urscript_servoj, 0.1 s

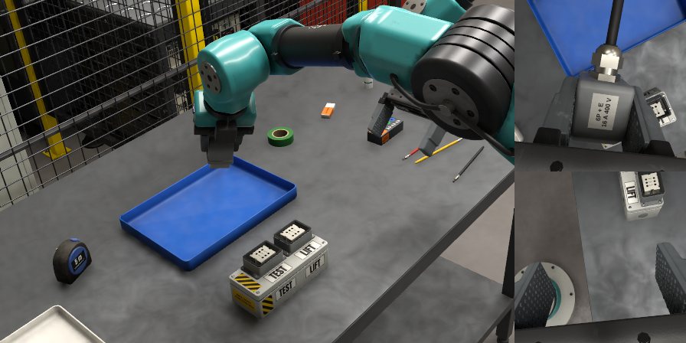R joints -1 27 109 45 36 73, 567 -159 227, 25 69 -68, 94 -34 0, 94. L joints -21 56 60 -14 44 148, 835 -4 265, 38 -28 -88, -81 -56 -17, 41. Camera 304 823 841, 41 -73 -55, -90 -43 -9
servoj([-0.0225, 0.4687, 1.9057, 0.7807, 0.6301, 1.2741]) # right
rq_move(0) # right
servoj([-0.3679, 0.9806, 1.0451, -0.2457, 0.7726, 2.5775]) # left
rq_move(145) # left

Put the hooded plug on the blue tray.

servoj([-0.3646, 1.0709, 0.9940, -0.2656, 0.7274, 2.5949]) # left
rq_move(171) # left
